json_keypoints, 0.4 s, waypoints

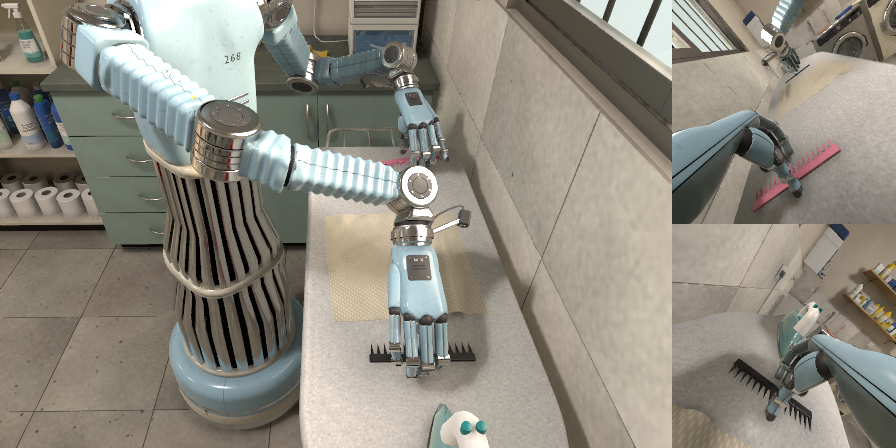R 698 -76 904, 3 -2 -100, 71 -71 4, 45, tips 19 46 128, 25 107 127, 6 108 127, -11 127 123, -28 120 106. L 350 351 903, 3 -2 -100, -86 51 -4, 45, tips 19 -46 128, 25 -107 127, 7 -107 127, -11 -127 123, -37 -164 95. Camera 898 -482 1520, -53 55 -65, 72 69 1
{"right": {"points": [694.3, -72.8, 1023.6, 674.9, -52.7, 902.4, 720.9, -98.6, 904.9], "thumb": [19.1, 45.8, 127.9], "index": [24.9, 107.2, 127.3], "middle": [6.5, 107.5, 127.5], "ring": [-11.3, 127.4, 122.9], "little": [-27.9, 120.1, 106.4]}, "left": {"points": [346.8, 353.1, 1023.1, 322.4, 367.4, 902.0, 378.3, 334.2, 904.3], "thumb": [18.9, -45.6, 127.8], "index": [24.9, -107.2, 127.4], "middle": [6.5, -107.3, 127.1], "ring": [-11.2, -127.0, 122.5], "little": [-37.2, -163.7, 95.4]}}

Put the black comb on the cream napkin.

{"right": {"points": [694.4, -73.1, 1013.6, 674.9, -52.8, 892.5, 721.1, -98.4, 894.8], "thumb": [18.3, 45.0, 128.4], "index": [24.8, 107.0, 127.2], "ring": [-11.3, 127.2, 122.9], "little": [-27.9, 120.0, 106.4]}, "left": {"points": [346.6, 353.1, 1013.1, 322.1, 367.6, 892.0, 378.5, 334.2, 894.4], "thumb": [19.2, -45.8, 128.2], "index": [24.8, -107.0, 127.4], "middle": [6.4, -107.8, 126.5], "ring": [-11.2, -127.0, 122.0], "little": [-37.6, -165.0, 94.4]}}
